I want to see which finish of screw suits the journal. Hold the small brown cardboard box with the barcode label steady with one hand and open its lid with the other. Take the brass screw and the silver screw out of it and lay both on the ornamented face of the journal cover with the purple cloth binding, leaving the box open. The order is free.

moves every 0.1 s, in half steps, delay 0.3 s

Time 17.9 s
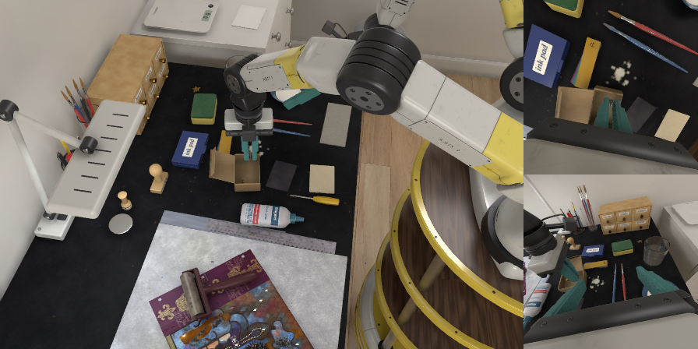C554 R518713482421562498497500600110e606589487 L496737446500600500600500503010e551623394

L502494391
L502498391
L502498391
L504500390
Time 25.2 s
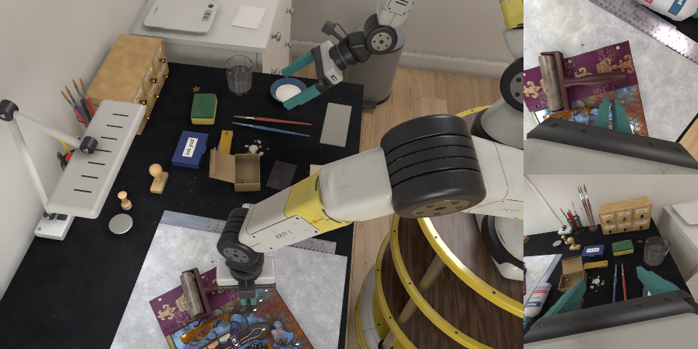C554 R518713481421562498497500600110e606589487 L497745352500600500600500504009e556611339

hold
hold
L502500500500500500508
hold
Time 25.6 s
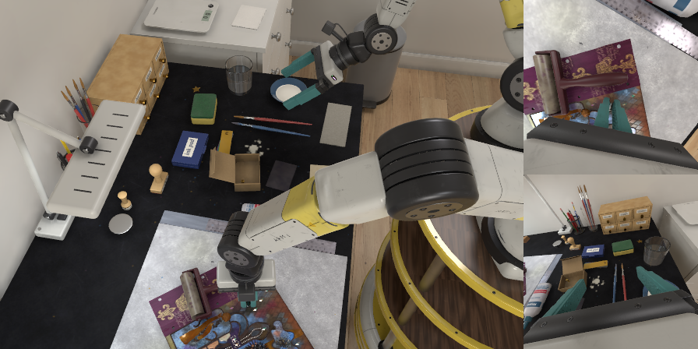C554 R518713481421562498497500600110e606589487 L497747352500600500600500504009e554613339

hold
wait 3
L502494500
L502484500
L502470500
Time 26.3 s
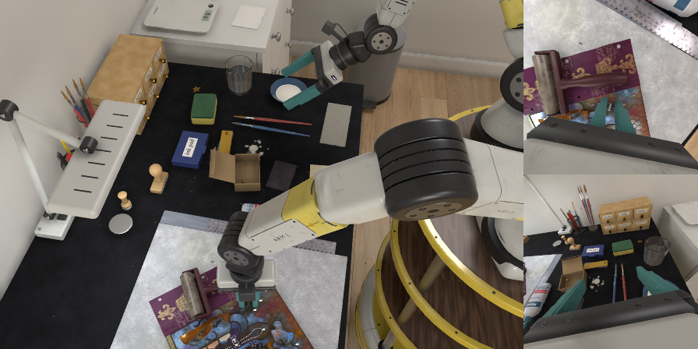C554 R518713481421562498497500600110e606589487 L497747352500600500600500504017e554613339

L502456502
L501448518
L500444540
L498454567
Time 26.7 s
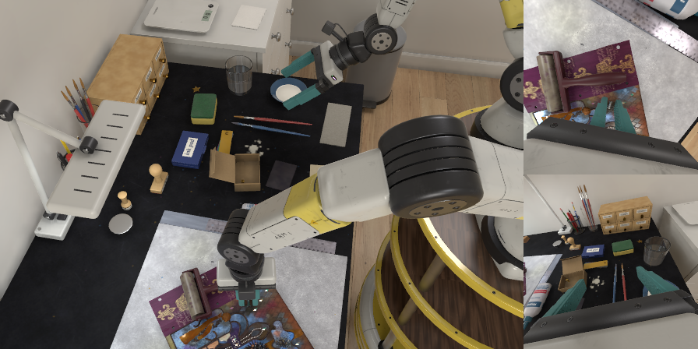C554 R518713481421562498497500600110e606589487 L497744352500600500600500504017e556611339

L497476589
L495492602
L495498604
L495500604
